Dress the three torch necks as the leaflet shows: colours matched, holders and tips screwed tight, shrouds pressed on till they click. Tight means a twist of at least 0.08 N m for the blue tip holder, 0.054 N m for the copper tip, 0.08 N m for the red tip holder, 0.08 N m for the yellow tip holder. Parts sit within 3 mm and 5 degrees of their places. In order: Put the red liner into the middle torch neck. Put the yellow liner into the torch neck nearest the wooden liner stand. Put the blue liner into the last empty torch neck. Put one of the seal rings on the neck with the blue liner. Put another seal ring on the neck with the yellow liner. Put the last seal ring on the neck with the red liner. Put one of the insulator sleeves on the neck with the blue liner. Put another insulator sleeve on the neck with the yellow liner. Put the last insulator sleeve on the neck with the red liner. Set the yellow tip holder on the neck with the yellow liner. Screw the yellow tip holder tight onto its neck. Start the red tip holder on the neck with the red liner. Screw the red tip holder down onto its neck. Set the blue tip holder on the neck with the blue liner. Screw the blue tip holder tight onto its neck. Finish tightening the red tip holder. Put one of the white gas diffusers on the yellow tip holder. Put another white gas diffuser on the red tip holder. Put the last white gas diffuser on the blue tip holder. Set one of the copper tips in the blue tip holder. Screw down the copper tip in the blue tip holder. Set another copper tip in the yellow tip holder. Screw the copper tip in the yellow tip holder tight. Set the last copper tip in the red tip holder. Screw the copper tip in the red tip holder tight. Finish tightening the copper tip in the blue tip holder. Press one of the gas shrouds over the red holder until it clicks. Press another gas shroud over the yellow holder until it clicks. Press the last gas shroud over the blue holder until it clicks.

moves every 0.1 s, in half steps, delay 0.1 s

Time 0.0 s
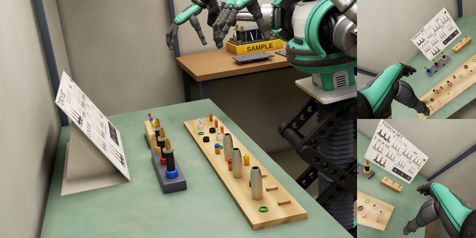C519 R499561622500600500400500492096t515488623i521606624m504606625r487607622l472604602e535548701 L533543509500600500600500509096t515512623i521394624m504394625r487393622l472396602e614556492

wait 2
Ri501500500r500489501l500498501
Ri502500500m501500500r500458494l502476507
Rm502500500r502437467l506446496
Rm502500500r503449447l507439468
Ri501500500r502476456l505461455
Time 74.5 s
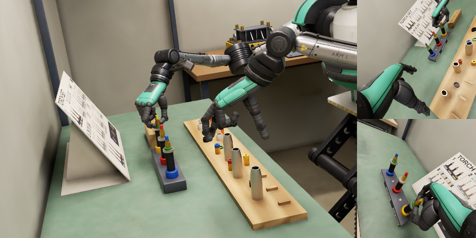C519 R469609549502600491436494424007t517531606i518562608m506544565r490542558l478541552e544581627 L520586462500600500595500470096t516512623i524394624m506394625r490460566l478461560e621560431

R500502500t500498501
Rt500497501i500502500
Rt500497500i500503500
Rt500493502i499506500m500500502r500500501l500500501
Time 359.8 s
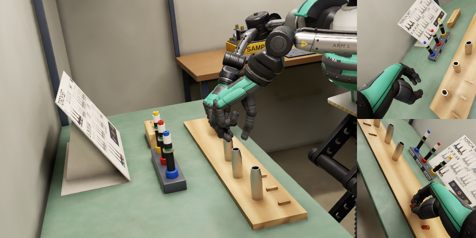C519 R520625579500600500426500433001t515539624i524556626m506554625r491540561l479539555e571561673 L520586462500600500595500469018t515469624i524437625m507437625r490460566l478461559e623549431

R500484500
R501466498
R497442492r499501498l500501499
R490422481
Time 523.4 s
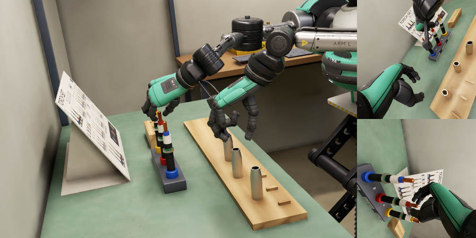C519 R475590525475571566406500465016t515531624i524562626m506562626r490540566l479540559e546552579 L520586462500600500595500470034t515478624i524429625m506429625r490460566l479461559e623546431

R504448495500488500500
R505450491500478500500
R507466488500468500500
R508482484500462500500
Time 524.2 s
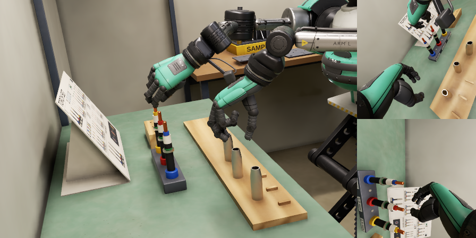C519 R476579519450570551428500431016t515532625i524562626m506562626r490540566l478539559e541546591 L520586462500600500595500470034t515478624i524429625m506429625r490460566l479461559e623546431

R508498479499460497500
R510500480499460497500
R508500479500462500500
R508500479500462500500
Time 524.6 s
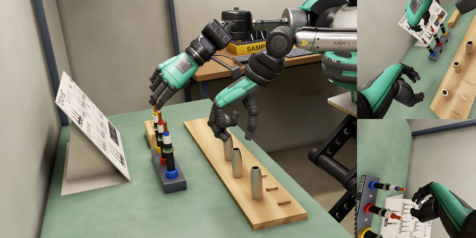C519 R478579514438571535451500413016t515532625i524562626m506562626r490540566l478539559e540547599 L520586462500600500595500470034t515478624i524429625m506429625r490460566l479461559e623546431

R505500481500460500500
R505502481498460499500
R505508481498460499500
R507516481498464499500
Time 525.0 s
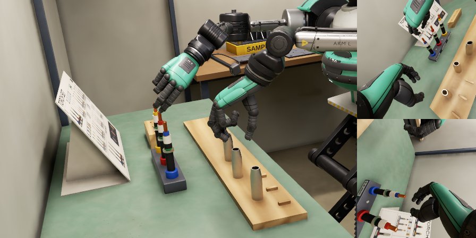C519 R479579508431571516477500403016t515532625i524562626m506562626r490540566l478539559e539549605 L520586462500600500595500470034t515478624i524429625m506429625r490460566l479461559e623546431

R506526483500476500500e498512506
R502528488500486500500e499508502
R501516492
R501506496
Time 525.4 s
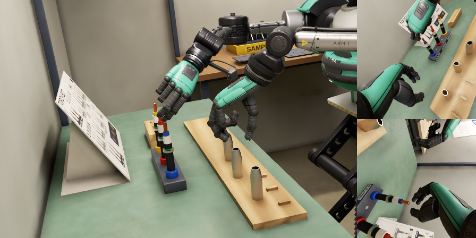C519 R480584505429570505493500400016t515532625i524562626m506562626r490540566l478539559e538552607 L520586462500600500595500470034t515478624i524429625m506429625r490460566l479461559e623546431

hold
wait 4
R501498503
hold
R499498502
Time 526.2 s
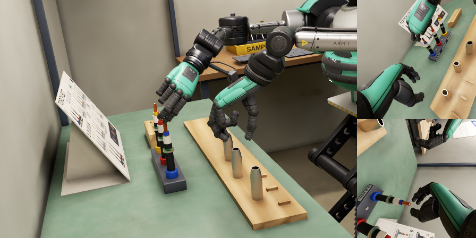C519 R480585505429571505493500400016t515532625i524562626m506562626r490540566l478539559e538552607 L520586462500600500595500470034t515478624i524429625m506429625r490460566l479461559e623546431

hold
hold
R500510500
R501522498
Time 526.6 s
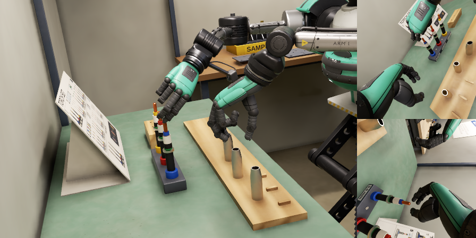C519 R480585505429571505493500400016t515532625i524562626m506562626r490540566l478539559e538552607 L520586462500600500595500470034t515478624i524429625m506429625r490460566l479461559e623546431

R501528498
R500526500t500501500i500499500m500499500
R499518502t501505499i500497499m500497499
R502510501t500502500i500498500m500498500
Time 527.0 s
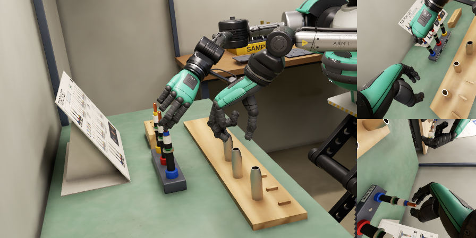C519 R480590505429571505493500400015t515532625i524562626m506562626r490540566l478539559e538555607 L520586462500600500595500470034t515478624i524429625m506429625r490460566l479461559e623546431

R502504501
Rt500499500
Rt500499500
Rt500503500i500497500m500497500
Rt500504500i500494500m500495500
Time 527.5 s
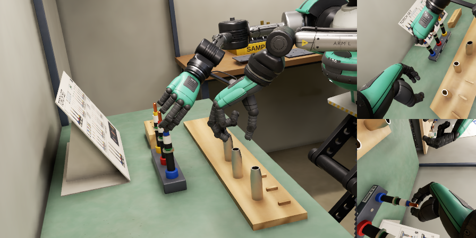C519 R480591505429571505493500400011t515534624i524560626m506560626r490540566l478539559e538556607 L520586462500600500595500470034t515478624i524429625m506429625r490460566l479461559e623546431

Rt500505500m500494500
Rt500505500i500499500m500494500
Rt500501500i499498499m500497500
Rt501513495i498491497m500494497r500500499l501500499
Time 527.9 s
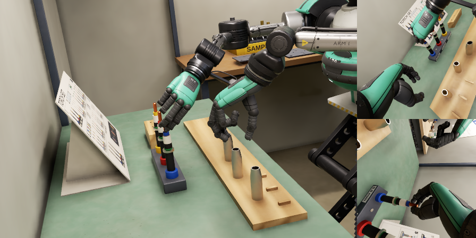C519 R480591505429571505493500400005t515536625i524558626m506555626r490540566l478539559e538556607 L520586462500600500595500470034t515478624i524429625m506429625r490460566l479461559e623546431

Rt503526488i497484494m499489493r500500497l501500497
Rt504530486i496482493m499487492
R500498500501502498500m499487492r500500497
R501498498500516500500t504530486i495481492r500500497l501501497
R501498496500530500500t504528486m499489493
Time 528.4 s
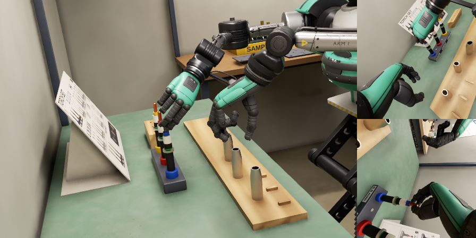C519 R480591505430571505493500400001t515539624i524557626m506552625r490540563l479539557e538556607 L520586462500600500595500470034t515478624i524429625m506429625r490460566l479461559e623546431

R502498494500538500500t503525488i497483493m499490494r500500497
R500498494502540501500r500501497l500500498
R500498496501540503500t505529486i497482492m499488493l500500498
R500498496501540503500t506533484i497481492m498487492r500501497
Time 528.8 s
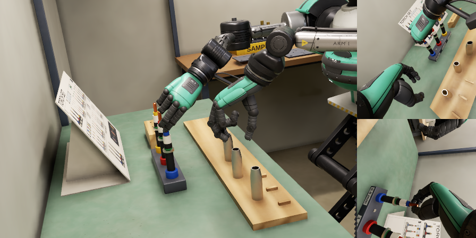C519 R480591504434572522469500405001t514538624i523556626m507553625r490540559l479540554e539555599 L520586462500600500595500470034t515478624i524429625m506429625r490460566l479461559e623546431

R501498496500540500500t506534483m497486492l500501499
R501500496500542500500r499501498l500501499
R502500494502540501500t506534482m499490494e525490435
R502500494504540501500i490483492m500492495r500501499l500501499
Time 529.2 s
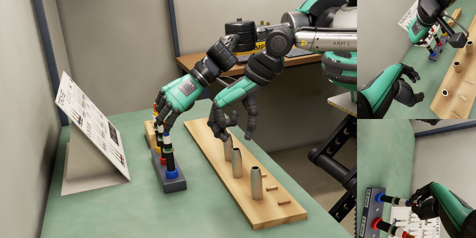C519 R479591504443572540443499418000t514539624i530554625m505549623r490541557l479541552e542555587 L520586462500600500595500470034t515478624i524429625m506429625r490460566l479461559e623546431

R500500494504540501500
R500500496502538501500t509534482i490482491r500501499
R501500496502524501500
hold
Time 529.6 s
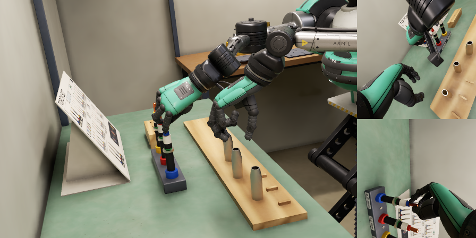C519 R479591504456572554422499438000t512539624i528554625m502548623r490542556l478542551e549554573 L520586462500600500595500470034t515478624i524429625m506429625r490460566l479461559e623546431

Rt511534482i496478490m503493496
R503496499
R503498499500500500500t510532483i498478490m502491494
hold
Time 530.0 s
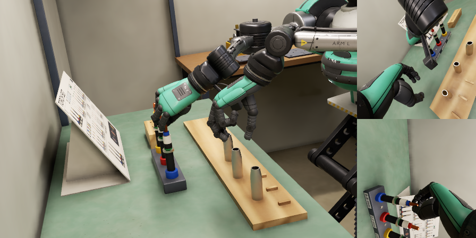C519 R479591505458571556419499441000t513540624i521557626m505548623r490543556l478542551e551554570 L520586462500600500595500470034t515478624i524429625m506429625r490460566l479461559e623546431

hold
R504502495t506531484i495477489
hold
Rt504521491i496484494m501497498
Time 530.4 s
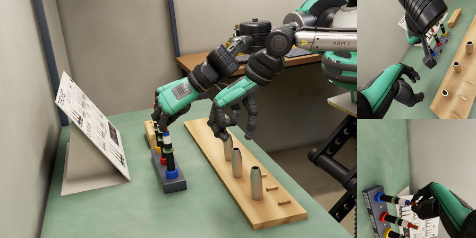C519 R479591505458571556419499442000t515540624i523557626m504543620r490543556l478542551e550554571 L520586462500600500595500470034t515478624i524429625m506429625r490460566l479461559e623546431

R505500493503502499500t501505499i501495499m500499500
R505500491503506499500t500499500i502500500m499500500
Rt499499500i501501500m499501500
Rt500499499i501502499m499502499
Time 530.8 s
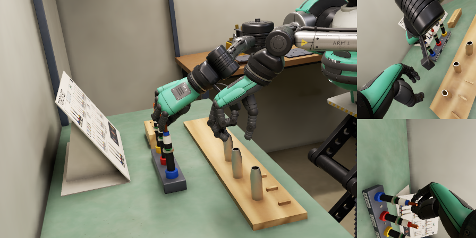C519 R479591505460571558417500444000t515538624i525559627m504544620r490543556l478542551e552554568 L520586462500600500595500470034t515478624i524429625m506429625r490460566l479461559e623546431

Rt500499499i500502499m500503500
Rt500494500i500506499m499510502r500499502l500499501
Rt500493500i499505499m500516504r500498506l501497503
Rt500495501i499502500m502519505r500499505l501498505
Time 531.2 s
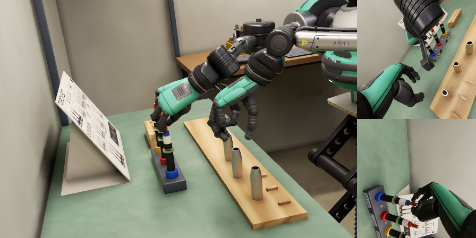C519 R479591505460571559417500444007t515534624i525563626m504549621r490542557l478541551e553554568 L520586462500600500595500470034t515478624i524429625m506429625r490460566l479461559e623546431

R502502494i499499500m503516504r500499503
R501500498500494500500m503505502r500500502l500500502
R502500501500492500500m501498500r500500502l500500502
R500498504500494500500i500499500r500500502
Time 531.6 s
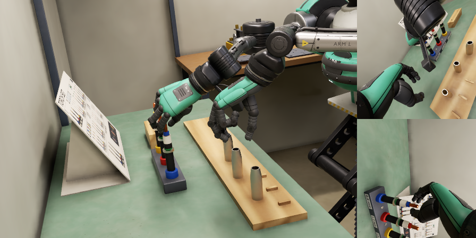C519 R480591503459571557419500442019t515531624i524563626m507566626r490541562l479539556e552554568 L520586462500600500595500470034t515478624i524429625m506429625r490460566l479461559e623546431

Rm500497500r500500502l500500502
Rr500500502l500500502
Rr500500502
R500496500r500500502l501500502
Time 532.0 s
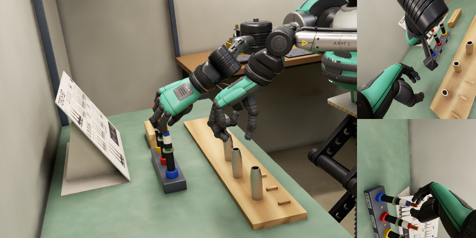C519 R480591504458571557420500441017t515531625i524562626m507563626r490541564l478539558e551554570 L520586462500600500595500470034t515478624i524429625m506429625r490460566l479461559e623546431

R500482500
R502466501498500499500
R504454500497500497500
R510454502494498493500t500497500i500504500m500503500
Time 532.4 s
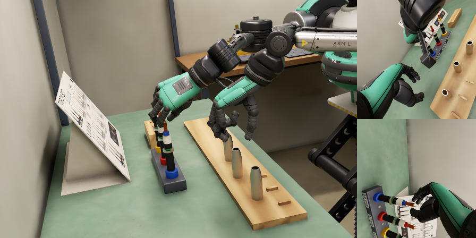C519 R480586504458571556420500440017t515531625i524562626m507563626r490541566l479539560e551553570 L520586462500600500595500470034t515478624i524429625m506429625r490460566l479461559e623546431

R525472501485498488500t500492500i500509500m500509500
R540492500475496480500t500492500e471494549
R553506501472496477500e470490557
R562512500472496477500e472494556
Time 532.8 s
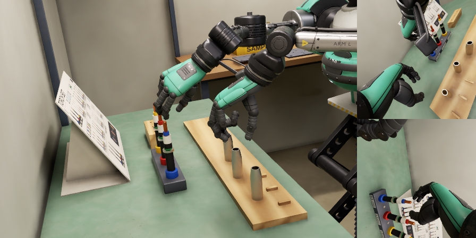C519 R486582503465582545421500438032t515524625i524570626m507571626r490541566l479539560e548550576 L520586462500600500595500470034t515478624i524429625m506429625r490460566l479461559e623546431

R568518500472496477500e476492557
R571522499471496474500e478504558
R571522499471496474500e481516551
R569528498472496472500e483532545
